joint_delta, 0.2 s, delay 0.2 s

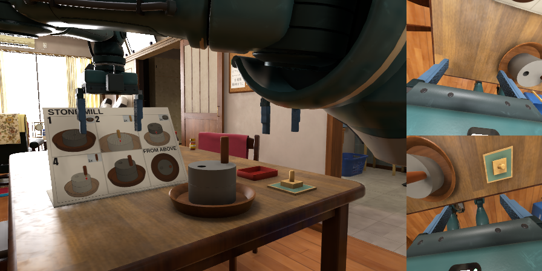R joints 96 44 -85 117 -82 96 -107, 389 -151 922, 0 0 -100, 0 -100 0, 110. L joints 101 51 -91 90 97 -97 39, 501 283 939, 0 0 -100, 0 -100 0, 110. Torso joints 292. Base. Camera -124 460 978, 82 -56 -10, -56 -83 -1

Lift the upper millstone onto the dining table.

B510490512
